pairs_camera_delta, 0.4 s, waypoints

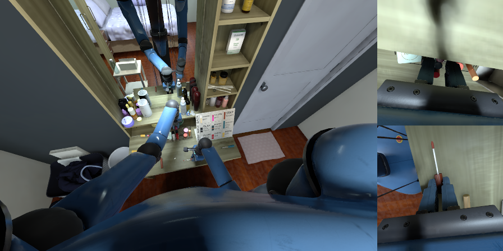R 34 228 873, -25 56 79, -19 -83 52, 13. L -94 5 927, 0 53 85, 98 -17 11, 24. Base. Camera 893, 0 -53 -85

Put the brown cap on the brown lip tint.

R: position x=+20 y=-57 z=-35 rotation rx=+17.1 ry=+0.1 rz=-6.8 grip=-13 | L: position x=-20 y=+45 z=-40 rotation rx=+0.0 ry=-0.3 rz=-0.7 | base forward=+0 left=+0 turn_left=+0.0
